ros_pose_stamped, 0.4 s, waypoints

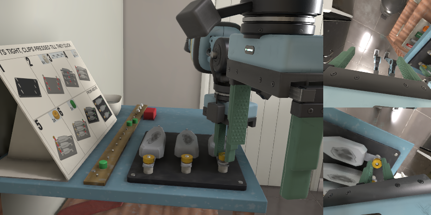R 410 -82 54, 1 0 -100, -35 94 0, 23. L 492 207 182, 0 0 -100, 0 -100 0, 110. Base. Camera 640 464 303, -16 -95 -25, -99 15 3
right_pose: {position: {x: 0.4096, y: -0.0823, z: 0.0539}, orientation: {x: -0.180, y: 0.984, z: 0.000, w: 0.003}}
right_gripper: {position: 0.0234}
left_pose: {position: {x: 0.4921, y: 0.2070, z: 0.1823}, orientation: {x: -1.000, y: -0.001, z: 0.000, w: 0.000}}
left_gripper: {position: 0.1100}
base: {forward: 0.0000, left: 0.0000, turn_left: 0.000}

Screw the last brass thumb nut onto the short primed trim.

right_pose: {position: {x: 0.4096, y: -0.0822, z: 0.0519}, orientation: {x: 0.266, y: 0.964, z: -0.001, w: 0.003}}
right_gripper: {position: 0.0000}
left_pose: {position: {x: 0.4925, y: 0.2069, z: 0.1821}, orientation: {x: -1.000, y: -0.001, z: 0.000, w: 0.000}}
